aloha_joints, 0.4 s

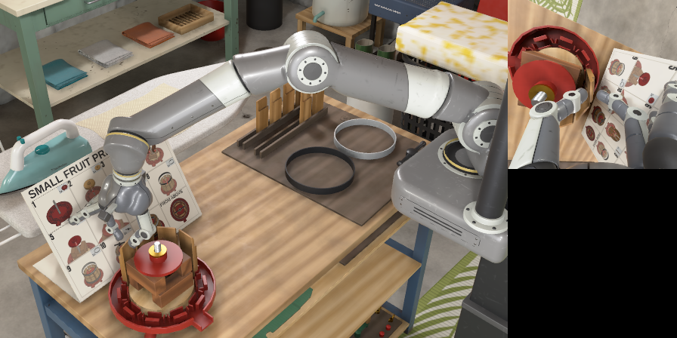R joints -44 64 9 55 -30 64 18, 582 561 187, 12 7 -99, 94 32 14, 15, tips 0 -21 176, 30 121 160, 0 18 178, -30 118 162. Torso joints 931. Base. Camera -435 1197 1266, 55 -57 -61, -72 -69 0
[-0.767, 1.120, 0.155, 0.953, -0.530, 1.115, 0.318, 0.10, 0.000, -0.021, 0.176, 0.030, 0.121, 0.160, 0.000, 0.018, 0.178, -0.030, 0.118, 0.162, 0.931, 0.000, 0.000, 0.000]

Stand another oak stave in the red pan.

[-0.744, 0.999, 0.124, 1.051, -0.510, 1.144, 0.396, 0.15, 0.000, -0.025, 0.176, 0.030, 0.124, 0.158, 0.000, 0.022, 0.178, -0.030, 0.125, 0.157, 0.931, 0.000, 0.000, 0.000]
